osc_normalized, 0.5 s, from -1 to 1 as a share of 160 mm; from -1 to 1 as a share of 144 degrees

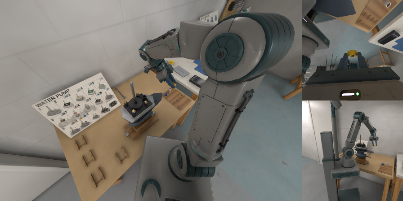R 419 98 324, -6 -64 -77, 99 -10 1, 31. Base. Head 9 55. Camera -5 161 739, 57 9 -82, 15 -99 0

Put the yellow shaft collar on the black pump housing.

[-0.339, 0.405, 0.469, 0.001, 0.001, 0.138, 0.48, 0.000, 0.000, 0.000, 0.000, 0.000]
